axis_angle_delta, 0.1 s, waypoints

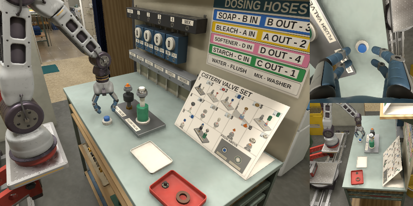R 632 57 87, -1 0 -100, -96 29 1, 50, tips 19 -33 147, 18 33 147, -18 33 147, -18 -33 146. Camera 350 -830 621, 47 73 -49, 84 -54 0

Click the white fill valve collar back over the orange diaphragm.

position: -0.4 -0.1 -2.7; rotation: 0.13 -0.24 0.96 0.9; gripper: 4.9; thumb: 0.0 0.0 0.0; index: 0.0 0.0 0.0; middle: 0.0 0.0 0.0; ring: 0.0 0.0 0.0
